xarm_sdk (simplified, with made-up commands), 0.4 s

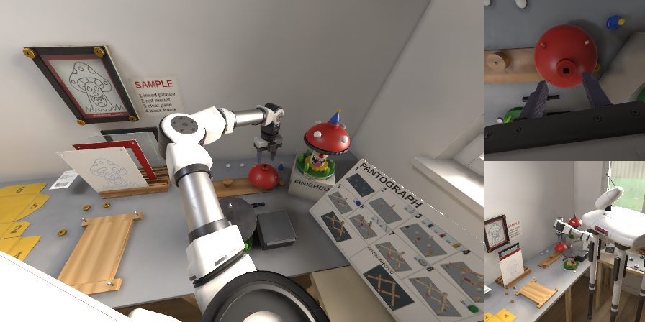R 807 91 920, 0 0 -100, 59 -81 -1, 56. Base. Head 18 43. Camera 249 26 1416, 70 23 -68, 31 -95 0
arm.set_servo_cartesian([807.1, 91.1, 919.9, -179.6, 0.0, 36.2])
arm.set_gripper_position(430)
base.move(0.0, 0.0, 0.0)
head.move(18.0, 42.7)

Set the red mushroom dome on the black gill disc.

arm.set_servo_cartesian([808.8, 89.5, 896.5, -179.7, 0.0, 36.2])
base.move(-0.1, 0.0, 0.0)
